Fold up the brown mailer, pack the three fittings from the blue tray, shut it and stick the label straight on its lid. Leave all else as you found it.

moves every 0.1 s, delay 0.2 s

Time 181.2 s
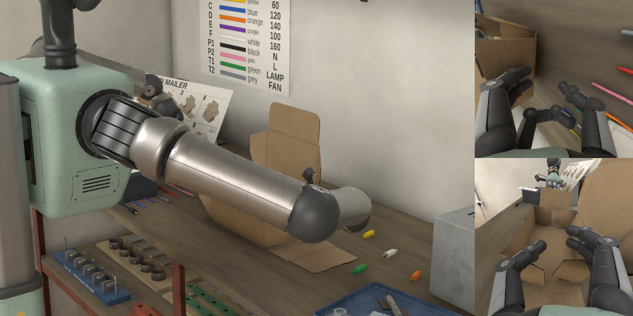C517 R523659679445518581578477558027t500483640i523527645m500527645r477545649e525618553 L474667748547572449451569553043t500516645i523456647m500456646r477522597e371583762

Rt500483504i500510501m500510501r500500499
Rt500484503i500508501m500508501r500502500
Rt500485502i500506501m500506501r500504500
Rt500487501i500505500m500505500
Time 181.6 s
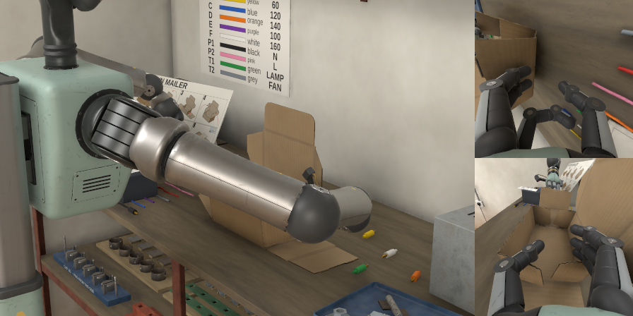C517 R524659679445518581578477558047t500472644i523537646m500537646r477540646e525617553 L475667748547572449451569553043t500516645i523456647m500456646r477522597e371583762

Rt500489501r500503500
Rt500490500
Ri500502500m500502500
Rt500492500r500501500
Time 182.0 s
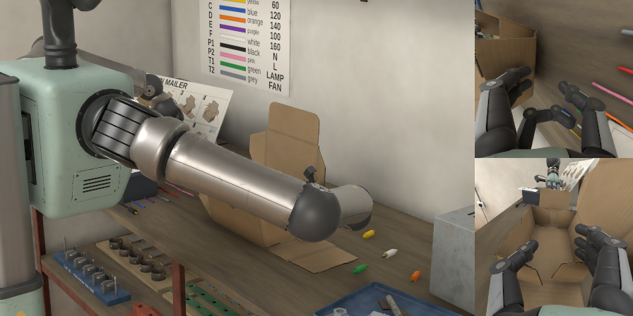C517 R524658679444518581578479559061t500463645i523543647m500543647r477544646e526617553 L474668748547572449451569553043t500516645i523456647m500456646r477522597e371583762

hold
hold
R497507498
R497508498t500494500
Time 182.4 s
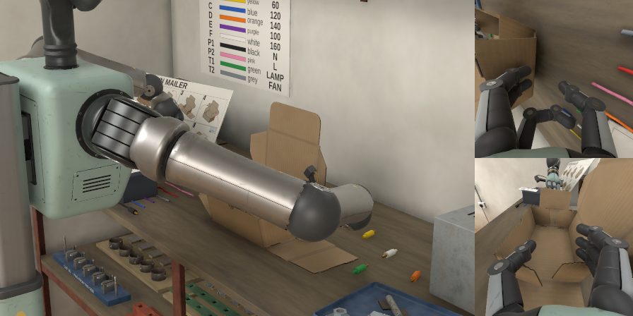C517 R524658679444519581578479559065t500461645i523544647m500544647r477546646e526617553 L474668748547572449451569553043t500516645i523456647m500456646r477522597e371583762

R497509498
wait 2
R496507498t500493500i500501500m500501500r500501500
R496504498t500485503i500509502m500509502r500508502
R497500499t500472502i500519502m500519502r500517502
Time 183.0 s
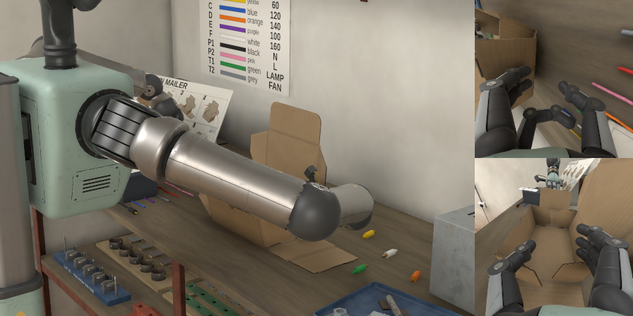C517 R524658679444519581578480559065t500461645i523544647m500544647r477546646e526617553 L474667748547572449451569553043t500516645i523456647m500456646r477522597e371583762

R497498499t500470501i500522501m500522501r500520501e500498499
R498495499t500473497i500521498m500521498r500519498
R498493499t500481495r500512498
R498492500t500487494
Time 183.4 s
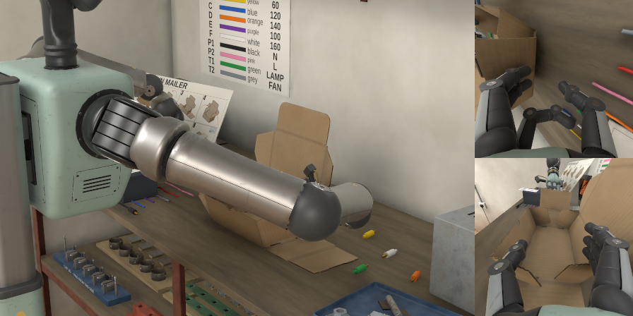C517 R523657678444519581578480559111t500435648i523564649m500564649r477565648e526616553 L475667748547572449451569553043t500516645i523456647m500456646r477522597e371583762

R498492501501500500500t500496498
R497494502498501504500t500500501r500501500
R496496503495501507500
R497499502496501506500t500502501
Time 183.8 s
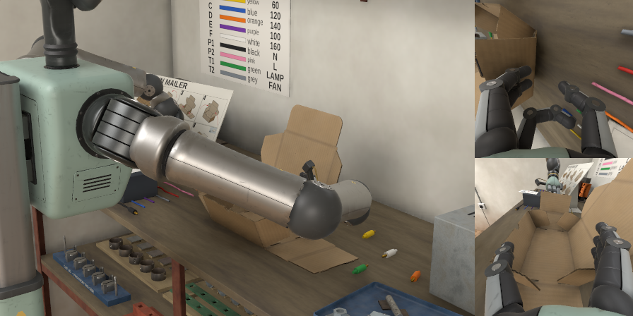C517 R523654679444518581578480559126t500422643i523574647m500574647r477574647e526615552 L475667748547572449451569553043t500516645i523456647m500456646r477522597e371583762

hold
hold
hold
R499499499
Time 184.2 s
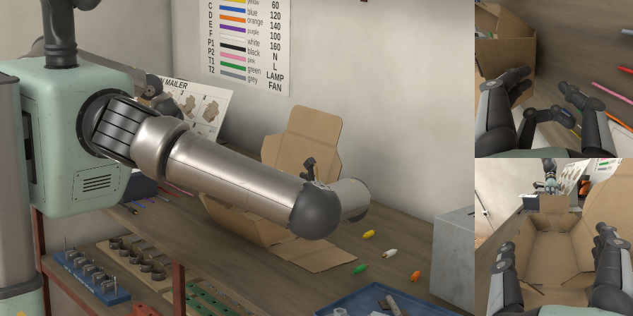C517 R522654680444518581580488558126t500424645i523574647m500574647r477574647e526616553 L475667748547572449451569553043t500516645i523456647m500456646r477522597e371583762

hold
Rt500488494i500513494m500513494r500514494
Rt500483489i500518490m500518490r500518490
Rt500484490i500518490m500518490r500518490
Rt500490492i500517488m500517488r500515489
Ri500513490m500513490r500513490
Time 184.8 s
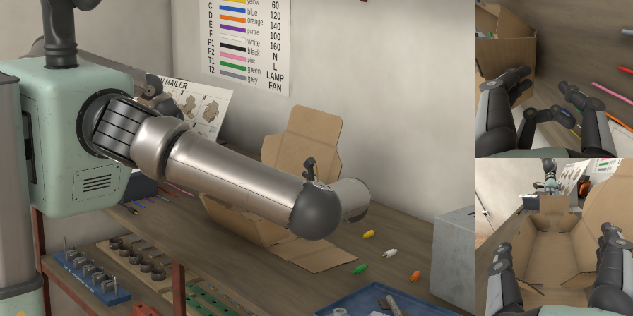C517 R522654680444518581580488558126t500414639i523587640m500587641r477587640e526616553 L475668748547572449451569553043t500516645i523456647m500456646r477522597e371583762

Ri500509493m500509493r500507494
Rt500498499r500506494
hold
hold
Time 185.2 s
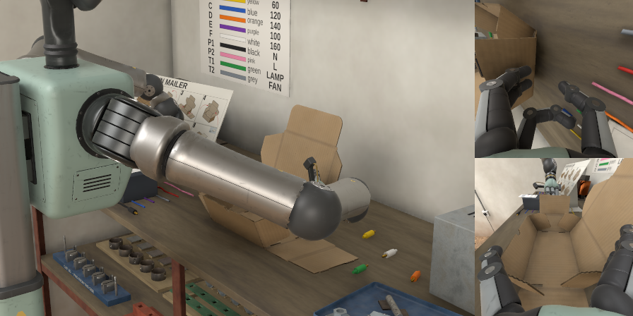C517 R522654680444518581580488558126t500407634i523602629m500602629r477601631e526616553 L475668748547572449451569553043t500516645i523456647m500456646r477522597e371583762

Rr500504496
Rr500505495
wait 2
R499504497
R499509496
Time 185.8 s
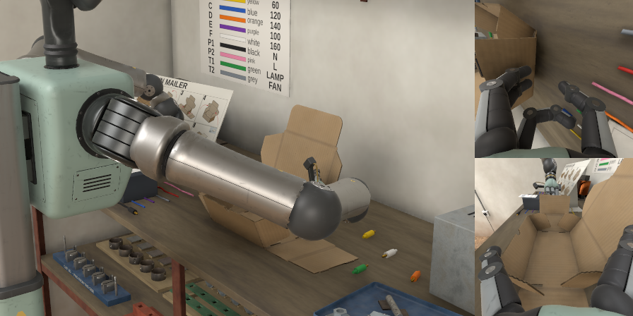C517 R522654680444518581580488558126t500406633i523603629m500603629r477600631e526616553 L475668748547572449451569553043t500516645i523456647m500456646r477522597e371583762

R500510497
R500509499
R499508499
R499507499
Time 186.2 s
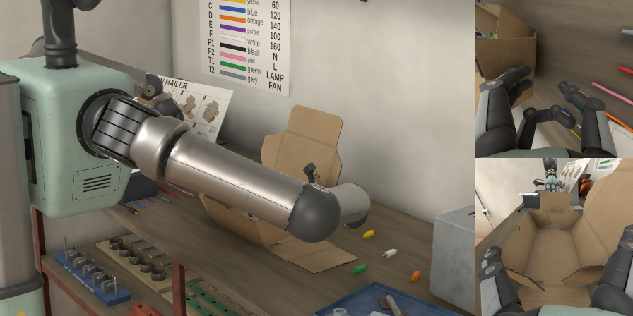C517 R522658679444518581580488558126t500406633i523603629m500603629r477600631e525617553 L475668748547572449451569553043t500516645i523456647m500456646r477522597e371583762

R499507499r500506494
R499508499r500506494
Rr500506494
R500507498t500501501
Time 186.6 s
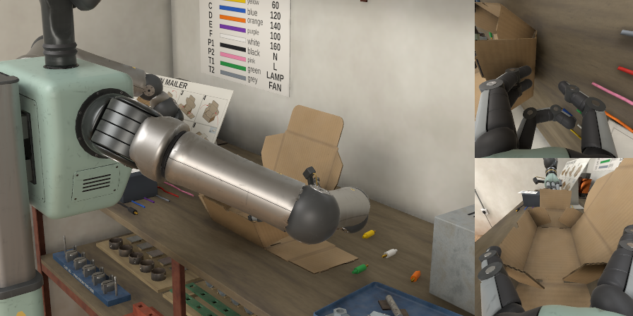C517 R522659679444517581580487558126t500405633i523603629m500603629r477604628e525618554 L474667748547572449451569553043t500516645i523456647m500456646r477522597e371583762

Rt500502501r500502497
Rt500503501r500500499
Rt500504502r500501499
hold
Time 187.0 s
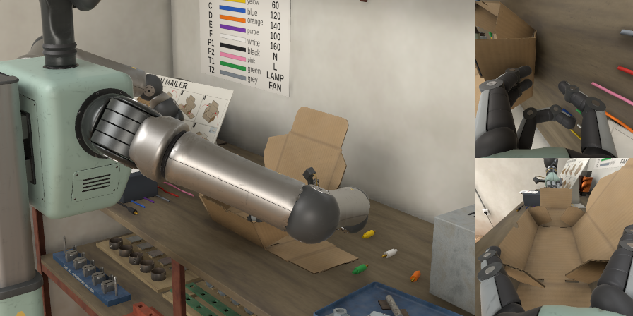C517 R522660679443518580580488559126t500406633i523603629m500603629r477606626e525618554 L474668748547572449451569553043t500516645i523456647m500456646r477522597e372583762

hold
hold
hold
R502505499502501498500t500522512i500468518m500468518r500467523
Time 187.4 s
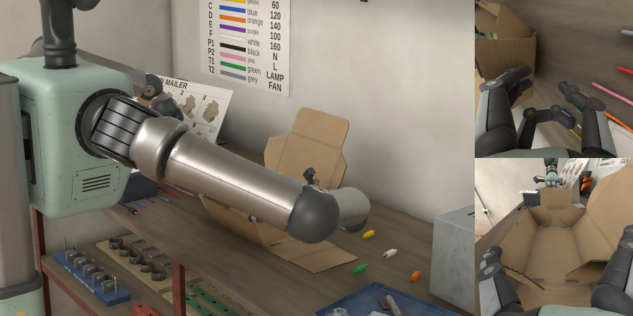C517 R522660679443518580580488559126t500407633i523603629m500603629r477607624e525618554 L474668748547572449451569553043t500516645i523456647m500456646r477522597e372583762

R504504499t500525512i500465518m500465518
R504505499503501497500t500528511i500467513m500467513r500470519
R503508501503501497500t500526508i500481503m500481503r500483508
R503510502502501496500i500488501m500488501
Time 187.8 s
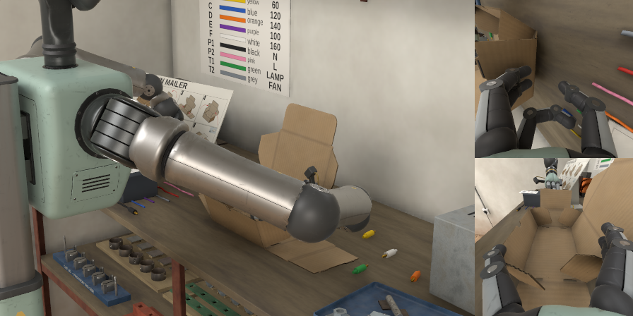C517 R523658678443517580580487559126t500417639i523571646m500571646r477583643e526617554 L474667747547572449451569553043t500516645i523456647m500456646r477522597e372583762

R502510502i500495500m500496500
R500509502503502496500t500511503i500497500m500497500
R499507499502501497500t500508505i500494501m500494501r500489504
R499507498t500520505i500487502m500486502r500482506
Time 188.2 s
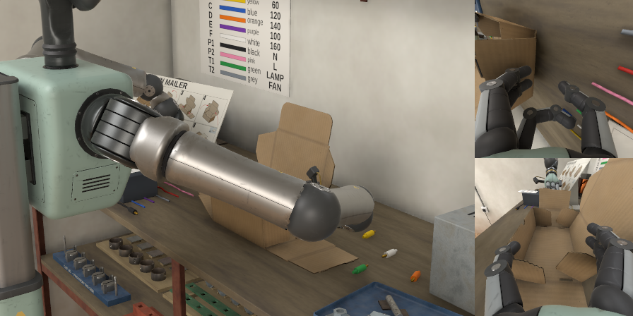C517 R525659680444517581579484559106t500436645i523560647m500560647r477577645e526618555 L475668748547572449451569553043t500516645i523456647m500456646r477522597e372583762

Rt500532502i500481501m500480501r500476506
Rt500531499i500484500r500478504
Rt500524497r500480502
Rt500511496i500499500m500499500r500483499
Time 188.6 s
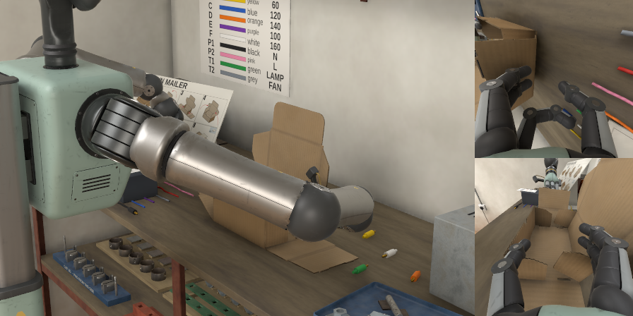C517 R525659680444518581579480558063t500461649i523543648m500542648r477562650e526618555 L474667748547572449451569553043t500516645i523456647m500456646r477522597e371583762

Rt500498498i500505500m500506500r500487498
Rt500487499i500510500m500510500r500494498
Rt500481500i500511500m500511500r500500499
Rt500481500i500510500m500510500r500503500
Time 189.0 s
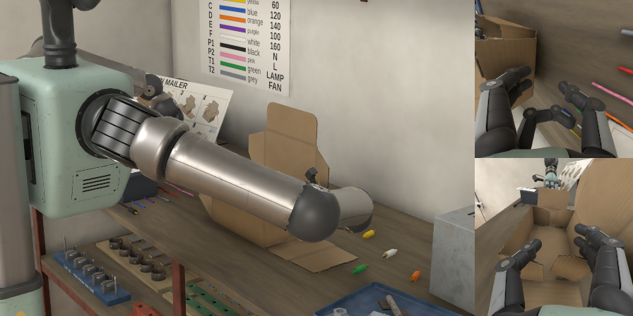C517 R525659680445518582579479558060t500467646i523544648m500545648r477552648e526618554 L474667748547572449451569553043t500516645i523456647m500456646r477522597e372583762

Rt500483499i500507499m500507499r500503500
Rt500487499i500505499m500505499
Rt500490499r500501500
Rt500491499i500503499m500503499
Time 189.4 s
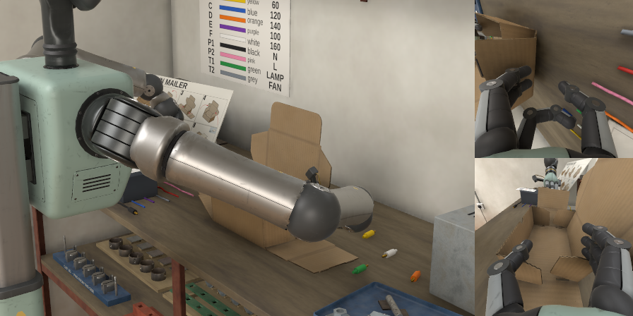C517 R525659680445518581579480558083t500453646i523554648m500554648r477557647e526617554 L474668748547572449451569553043t500516645i523456647m500456646r477522597e372583762

Rt500492499i500502500
Rt500492499i500502500r500499500
Rm500501500
Rr500499500
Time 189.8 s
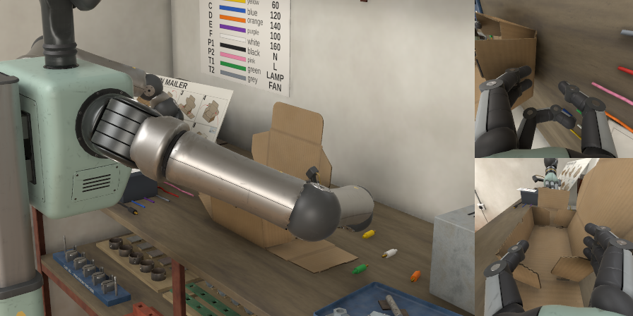C517 R525659680444518581579481558093t500447646i523557647m500557647r477559647e526617555 L474667748547572449451569553043t500516645i523456647m500456646r477522597e371583762

hold
hold
Rt500496500
hold
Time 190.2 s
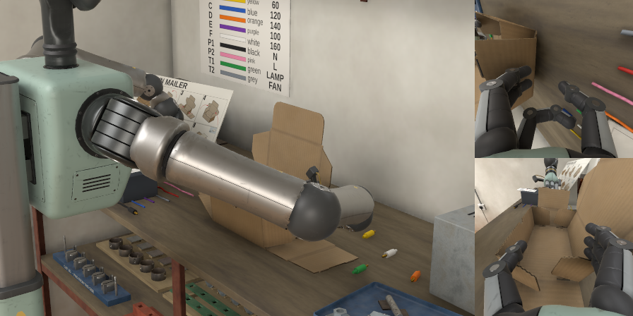C517 R525659680444518581579481558095t500445646i523558647m500558647r477560646e526617555 L474667748547572449451569553043t500516645i523456647m500456646r477522597e371583762

hold
hold
Rt500499499i500495500m500495500r500493501 L501499498
R497508498t500515499i500486500m500486500r500484501 L505500493499500499500
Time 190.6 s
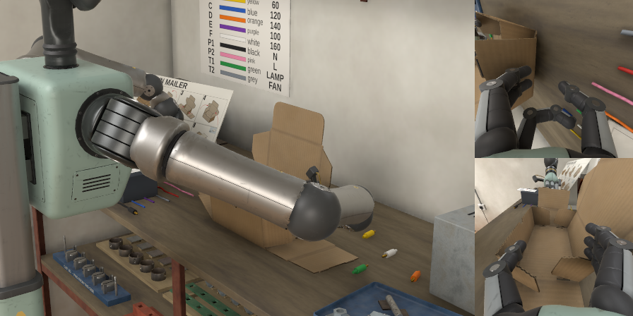C517 R525659680444518581579481559097t500443646i523558647m500558647r477560646e526617555 L474667748547572449451569553043t500516645i523456647m500456646r477522597e372583762

R496508497501500500500t500527497i500481499m500481499r500478500 L509501487498500498500
R496509497501500499500t500537494i500478499m500478499r500474499 L510501484498500498500
Rt500531493i500483499m500483499r500477499 L511500484498500498500
R497508498t500514497i500493500m500493500r500486500 L511501484498500498500i500499499
